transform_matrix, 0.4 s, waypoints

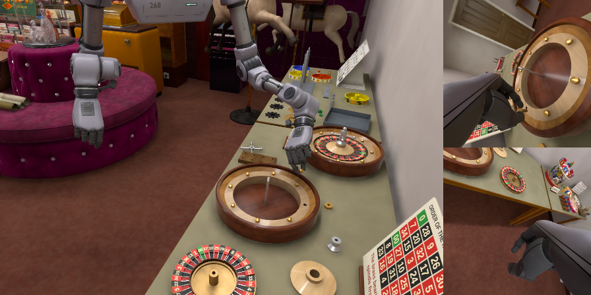R 242 -332 230, -32 -21 -93, 94 4 -33, 10, tips 15 29 124, 22 64 126, 5 44 74, -11 40 66, -27 38 59. L 503 279 127, 49 10 -87, -37 92 -10, 0, tips 14 -36 124, 21 -58 125, 5 -45 63, -12 -43 55, -28 -40 51. Base. Camera 1124 -300 686, -78 36 -51, 41 91 2
right matrix: -0.101 0.943 -0.316 0.242 0.978 0.036 -0.206 -0.332 -0.183 -0.330 -0.926 0.230; gripper: 0.010; thumb: 0.015 0.029 0.124; index: 0.022 0.064 0.126; middle: 0.005 0.044 0.074; ring: -0.011 0.040 0.066; little: -0.027 0.038 0.059
left matrix: -0.791 -0.369 0.489 0.503 -0.368 0.924 0.102 0.279 -0.489 -0.099 -0.867 0.127; gripper: 0.000; thumb: 0.014 -0.036 0.124; index: 0.021 -0.058 0.125; middle: 0.005 -0.045 0.063; ring: -0.012 -0.043 0.055; little: -0.028 -0.040 0.051
base: 0.000 0.000 0.000

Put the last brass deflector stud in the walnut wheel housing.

right matrix: -0.101 0.943 -0.316 0.242 0.978 0.036 -0.204 -0.332 -0.181 -0.330 -0.927 0.230
left matrix: -0.584 -0.418 0.696 0.577 -0.441 0.883 0.160 0.251 -0.682 -0.214 -0.700 0.106; thumb: 0.017 -0.047 0.121; index: 0.020 -0.045 0.120; ring: -0.012 -0.042 0.056; little: -0.027 -0.039 0.051
